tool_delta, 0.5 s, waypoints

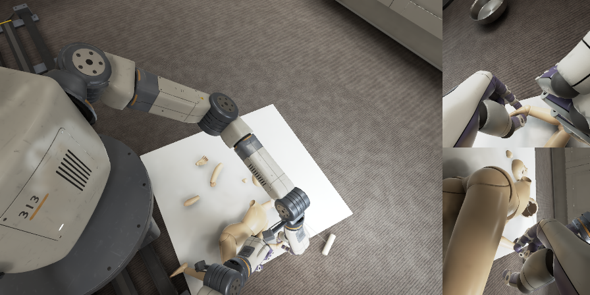R 147 835 74, 54 82 -18, 31 0 95, 21, tips 15 22 124, 15 73 126, 6 43 74, -10 40 66, -21 39 59. L 221 863 119, -21 97 8, -64 -20 74, 0, tips 15 -36 124, 16 -58 126, 7 -44 64, -10 -41 57, -21 -41 52. Base. Camera 908, 2 88 48, 100 -3 0

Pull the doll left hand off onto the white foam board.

R511532500t500499500i500500500m500500501r500500499l500500500 L513476493506507534499t501488496i502512496m500500499r499499499l500500500 B500500500
